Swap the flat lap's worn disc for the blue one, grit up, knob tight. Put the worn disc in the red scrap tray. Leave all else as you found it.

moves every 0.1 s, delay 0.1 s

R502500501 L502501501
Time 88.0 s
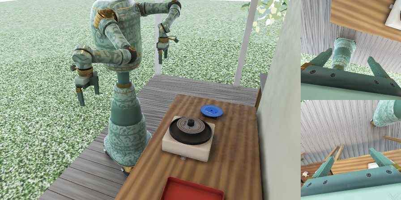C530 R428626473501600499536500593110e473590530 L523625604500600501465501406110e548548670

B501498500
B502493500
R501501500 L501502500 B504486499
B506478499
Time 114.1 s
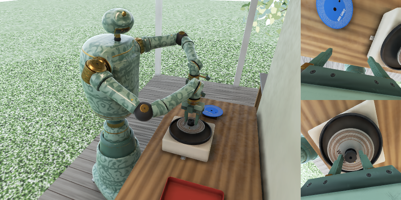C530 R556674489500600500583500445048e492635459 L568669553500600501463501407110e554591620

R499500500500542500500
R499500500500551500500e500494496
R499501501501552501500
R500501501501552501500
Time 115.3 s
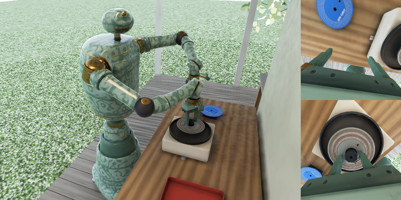C530 R556673489500600499404500472048e493624453 L567669553500600501463501407110e554590620

R500501500501552501500
R500501500500552501500
R499501500500552501500
R499500500500552500500
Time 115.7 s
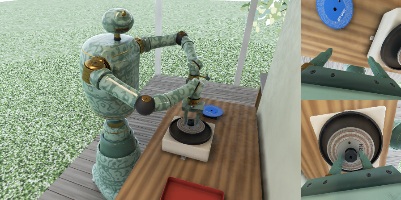C530 R556674489500600500412500547048e494621453 L568669553500600501463501407110e554590620

R499501501500552500500
R499501501500552500500
R499501500500552501500
R500500500501553501500
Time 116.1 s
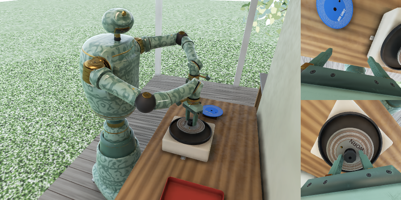C530 R556674489500600499471501596048e495617451 L567669553500600501463501407110e554590620

R500501500501552500500
R499501500500552500500
R499501500500552501500
R500500500500553501500
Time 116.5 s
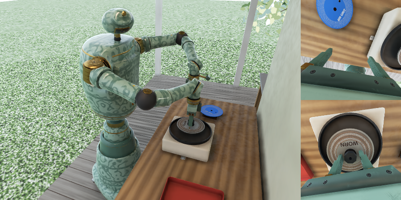C530 R556674489500600500548500588048e495613451 L567669553500600501463501407110e554590620

R499501501500552500500
R499501501500552500500
R499501500500548500500
R500500500500531500500
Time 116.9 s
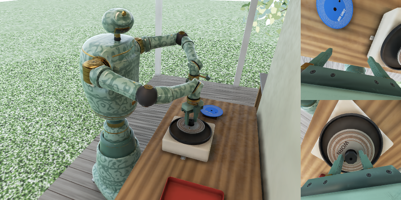C530 R556674489500600500595500531048e496609451 L567669553500600501463501407110e554590620

R499500500500511500500
hold
R500501500500500500460
R500501500500500500460
